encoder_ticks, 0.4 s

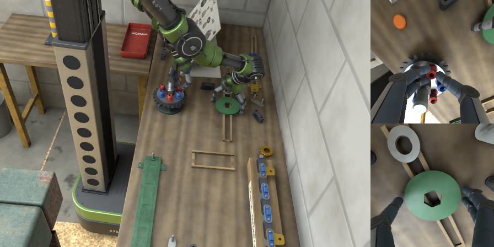R joints -28 30 35 27 -94 41, 471 41 842, 0 0 -100, 95 -31 1, 117, tips 0 -68 145, 12 67 147, -12 66 147. L joints -51 -29 115 -14 -48 -157, 259 34 918, 0 -1 -100, 83 -56 0, 9, tips 0 14 145, 12 -12 146, -12 -11 146. Torso joints 808. Base. Camera 341 -1113 1894, -2 69 -72, 99 12 8
1732,2392,2443,2358,974,2510,117,0,-68,145,12,67,147,-12,66,147,1467,1716,3357,1883,1506,261,9,0,14,145,12,-12,146,-12,-11,146,808,0,0,2048

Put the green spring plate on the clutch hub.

1732,2392,2443,2358,973,2510,102,0,-59,146,12,60,147,-12,61,147,1467,1716,3357,1883,1506,260,11,0,16,145,12,-13,146,-12,-13,146,808,0,0,2048
